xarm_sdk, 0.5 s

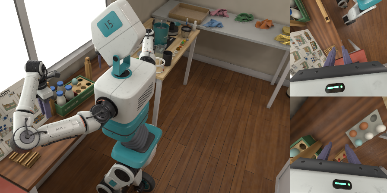R 462 -428 141, 0 0 -100, -73 -68 0, 56. L 310 290 322, 0 0 -100, -96 28 0, 26. Base. Camera -448 888 1184, 30 -71 -64, -89 -44 6
right.set_servo_cartesian([461.6, -428.0, 140.7, -179.9, -0.2, -47.2])
right.set_gripper_position(372)
left.set_servo_cartesian([310.1, 289.8, 322.4, -179.8, 0.1, -106.0])
left.set_gripper_position(171)
base.move(0.0, 0.0, 0.0)

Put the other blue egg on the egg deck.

right.set_servo_cartesian([453.4, -444.0, 106.5, -179.8, -0.1, -51.3])
left.set_servo_cartesian([309.8, 290.1, 322.6, -179.9, 0.1, -106.0])
